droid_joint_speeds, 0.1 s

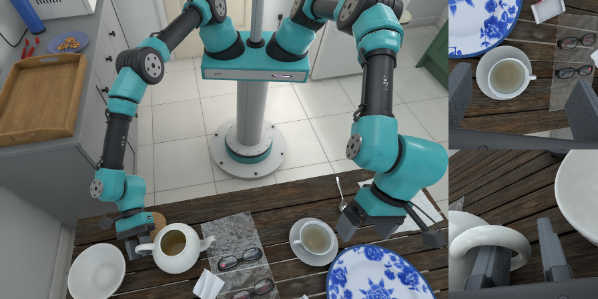R joints 15 73 42 89 27 77, 942 -299 58, 89 36 -28, 26 -91 -32, 30. L joints -4 59 48 -12 49 -160, 892 245 236, 41 -19 -89, 19 -94 29, 94. Camera 1098 -24 817, -57 -8 -82, -9 100 -3

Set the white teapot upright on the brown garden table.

[0.04, -0.01, 0.07, 0.37, 0.08, -0.65, 0.66, 0.00, 0.00, 0.00, 0.00, 0.00, 0.00, 0.00]
